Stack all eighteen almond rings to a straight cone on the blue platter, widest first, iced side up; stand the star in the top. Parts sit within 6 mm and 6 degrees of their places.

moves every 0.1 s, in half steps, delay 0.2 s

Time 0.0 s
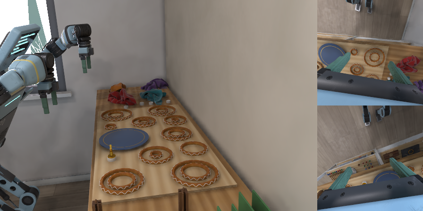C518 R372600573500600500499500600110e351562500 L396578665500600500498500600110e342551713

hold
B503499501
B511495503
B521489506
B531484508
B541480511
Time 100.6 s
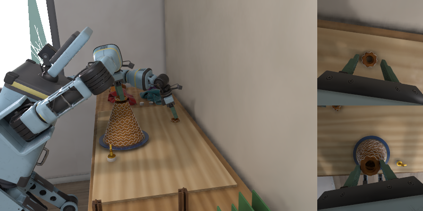C518 R448598594517598505531500405056e439554514 L518645652534594502505500400063e426590675

R500510500 L502524500500500500496
R500506500 L500516500
R500504500 L500508500
hold
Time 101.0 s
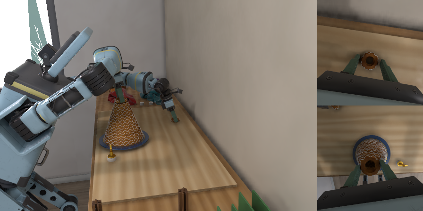C518 R448600594516599505531500405056e440555514 L518652651534594502505500400059e427593675

L500500500
R500500500500500500514 L500500500500500500496
L500500500
L500500500500500500496
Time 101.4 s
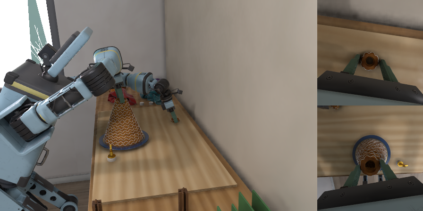C518 R448601594516599505531500405060e440555514 L518652651534594502505500400055e427594675

hold
L500500500500500500496
hold
R500498500 L500498500500500500496
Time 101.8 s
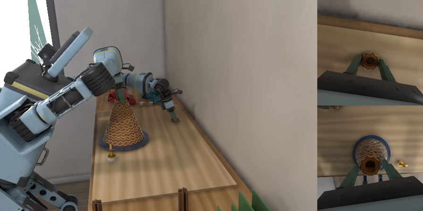C518 R448601594516599505531500405070e440555514 L518652651534594502506500400050e427594675

R500486500 L500486500500500500505
R500474498500498500500 L496474497
R498470488500488500500 L480462483500502500500
R496472475500478502496 L462454468500504500500
R492476460498472502500 L450442456500506500500e481450530
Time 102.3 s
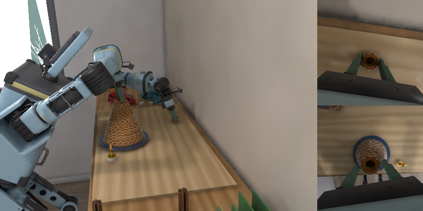C518 R448597594516599505533500406070e439554513 L517648651534594502505500400050e426591676

R491484448498468502496 L443434451500506502500
R490498446498464502496 L441428449500506502500
R492512446498464502496 L443426449500508502500
R491524448498466502496e498524443 L443426449500508502500
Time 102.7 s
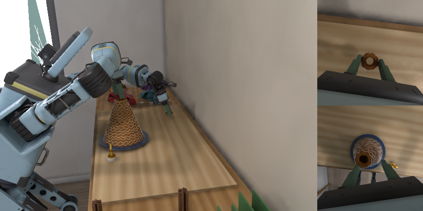C518 R447593585514599508553499415062e439556503 L506635641534594501501500400049e421580682

R491530452498466502496 L441428449498508502500
R491536454498464502496 L439428449500506502500
R492538456498464502496 L439428449500506500500
R492540458498466502496 L439432445500508500500
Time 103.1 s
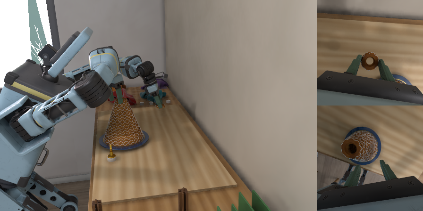C518 R445598574511599510573499432054e439563491 L494620631534594498495500400049e418571683

R492542460498466502496 L437434446500508502500
R491544462498466502496 L435436444500508502500
R493544463498466502496 L434440442500506502500e486456482
R493544465498466502496 L432448439500506502500e487456478
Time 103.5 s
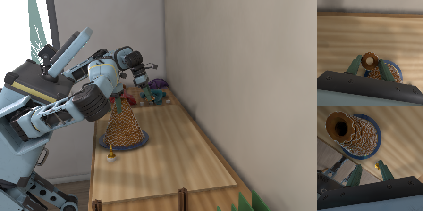C518 R443607565507599511589499454046e438571482 L480605619534594497490500400049e415563682

R493546465498464502496 L428452439500508500500
R493546465498464502496 L424464436500508500500
R491546464498466502496 L425476434500508502500e502482472
R493548465498466500496 L434494442500506502500e514502476
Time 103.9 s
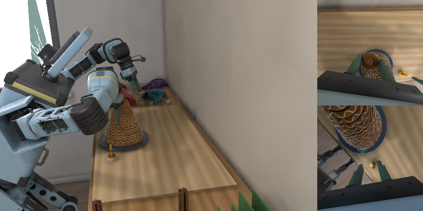C518 R442617557503599511598499479038e437579474 L465594606534594495485500401049e413554677

R493548465498466502496 L446508454500504500500
R494540471498470502496 L464514468500504500500
R495532477498476502496 L477512480
R496522483498482500495e490508486 L489508490
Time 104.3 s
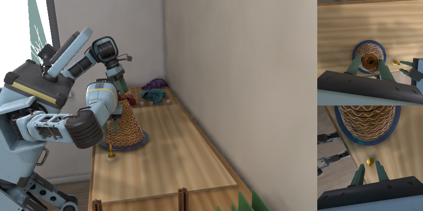C518 R440627549500600510600500504030e433586467 L452593595534594494481501402049e415553672

R497514490500490500500e491502491
R499506496500496500500
R500502498
hold
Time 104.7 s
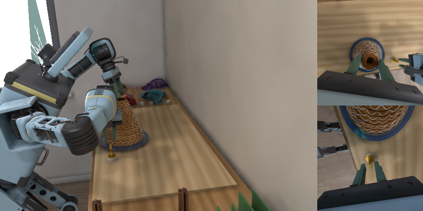C518 R440631546499600509599500515025e432588465 L450595593533594493480500402049e415554671

hold
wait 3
R498520498 L500506502
R498540498500502500500 L500512502
R498548498 L500514500
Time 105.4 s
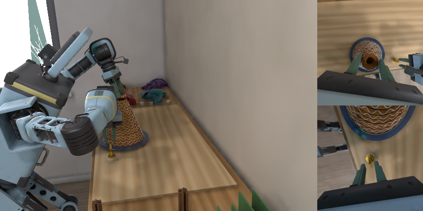C518 R440632546499600509599500515025e432588465 L450595593533594493480500402049e415554671

R500544500500500500496 L500512500
R500532500500500500500 L500508500
R500516500 L500504500
R500506500
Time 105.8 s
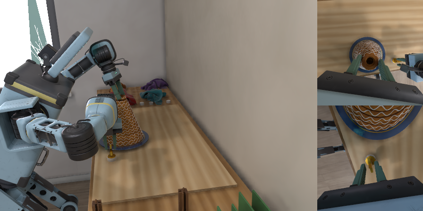C518 R440641546498600508599501515021e432593464 L450597593533594494480500402049e415555672

hold
hold
R500500500500500500496 L500500500500500500513
hold
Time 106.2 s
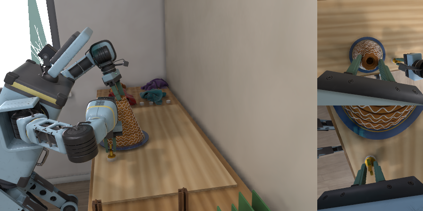C518 R440643546498600509599500515021e431594464 L450598593533594494480500402049e415555672

R500500500500500500496
hold
R500500500500500500496
hold
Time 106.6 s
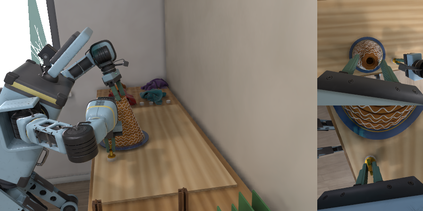C518 R440643546498600509599500515014e431594464 L450598593533594494480500402062e415555672

R500500500500500500497
hold
hold
hold
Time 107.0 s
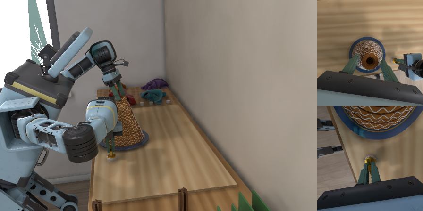C518 R440643546498600509599500515008e431594464 L450598593533594494480500402062e415555672

R500492500500500500497 L500494500
R500480500 L500482500
R501460506 L498474516500498500500
R502440514e510464516 L494474544500494500500
R504422527e516454529 L490476571500492500497e484496528
